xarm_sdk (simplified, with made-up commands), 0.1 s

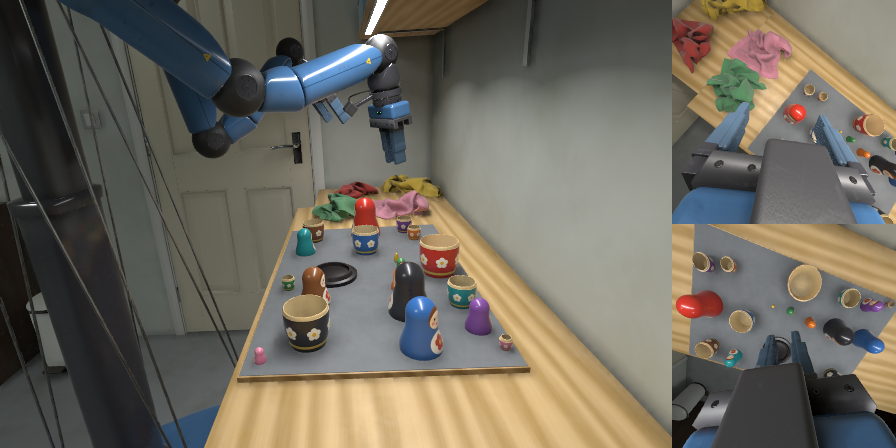R 603 125 299, 14 8 -99, 50 -86 0, 22. L 460 437 377, 51 29 -81, 50 -87 0, 94. Base. Camera 498 -786 449, -4 95 -32, 100 3 -6
right.set_servo_cartesian([603.2, 125.2, 298.8, 179.9, -9.6, 30.2])
right.set_gripper_position(196)
left.set_servo_cartesian([460.2, 436.6, 376.6, 179.9, -35.6, 29.8])
left.set_gripper_position(850)
base.move(0.0, 0.0, 0.0)

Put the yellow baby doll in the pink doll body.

right.set_servo_cartesian([610.4, 162.0, 304.4, 180.1, -9.9, 30.3])
left.set_servo_cartesian([460.2, 435.5, 376.6, 179.9, -35.6, 29.8])
base.move(-0.1, 0.0, 0.0)
